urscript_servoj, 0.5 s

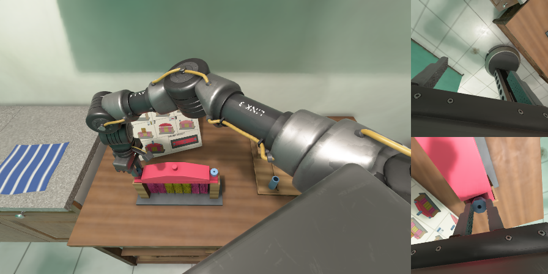R joints 83 -6 -109 60 -71 3 107, 559 -4 187, 0 0 -100, -78 63 0, 24. L joints -23 128 22 114 -69 28 135, 420 473 478, 0 0 -100, 0 -100 0, 110. Torso joints 917. Base. Head -30 50. Camera 117 -38 809, 56 -32 -77, -50 -87 0
servoj([1.4506, -0.1025, -1.9002, 1.0493, -1.2365, 0.0500, 1.8635]) # right
rq_move(199) # right
servoj([-0.4094, 2.2318, 0.3882, 1.9902, -1.2034, 0.4966, 2.3493]) # left
rq_move(0) # left
set_torso([0.917])
set_base([0.000, 0.000, 0.0000])
set_head([-0.5228, 0.8721])

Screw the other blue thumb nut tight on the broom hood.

servoj([1.4280, -0.0977, -1.8438, 1.0303, -1.2770, 0.0086, 2.5056]) # right
rq_move(164) # right
servoj([-0.4077, 2.2320, 0.3880, 1.9896, -1.2046, 0.4983, 2.3482]) # left
set_base([0.000, 0.000, 0.0002])
